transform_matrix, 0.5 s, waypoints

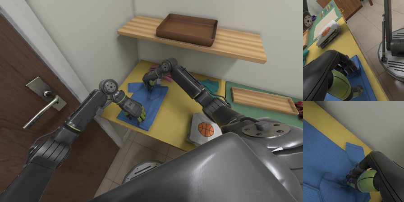R 549 -209 42, 0 0 -100, 71 70 0, 0, tips 16 40 125, 22 50 126, 8 48 126, -12 47 122, -27 49 109. L 375 -55 39, -1 0 -100, 71 70 -1, 36, tips 15 -21 124, 21 -72 125, 4 -72 125, -13 -73 121, -27 -75 110. Base. Head -23 54. Camera 90 -30 587, 54 -23 -81, -39 -92 0
right matrix: -0.703 0.711 0.005 0.549 0.711 0.704 -0.004 -0.209 -0.006 0.001 -1.000 0.042; gripper: 0.000; thumb: 0.016 0.040 0.125; index: 0.022 0.050 0.126; middle: 0.008 0.048 0.126; ring: -0.012 0.047 0.122; little: -0.027 0.049 0.109
left matrix: -0.701 0.713 -0.009 0.375 0.713 0.701 0.001 -0.055 0.007 -0.006 -1.000 0.039; gripper: 0.036; thumb: 0.015 -0.021 0.124; index: 0.021 -0.072 0.125; middle: 0.004 -0.072 0.125; ring: -0.013 -0.073 0.121; little: -0.027 -0.075 0.110
base: 0.000 0.000 0.000
head: -0.404 0.944

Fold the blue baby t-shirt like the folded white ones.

right matrix: -0.703 0.711 0.007 0.567 0.711 0.703 -0.004 -0.199 -0.007 0.002 -1.000 0.031; thumb: 0.020 0.075 0.107; index: 0.018 0.030 0.116; middle: 0.005 0.037 0.120; ring: -0.012 0.048 0.122
left matrix: -0.701 0.713 -0.009 0.374 0.713 0.701 0.001 -0.056 0.007 -0.005 -1.000 0.039; index: 0.021 -0.073 0.125; little: -0.028 -0.074 0.109
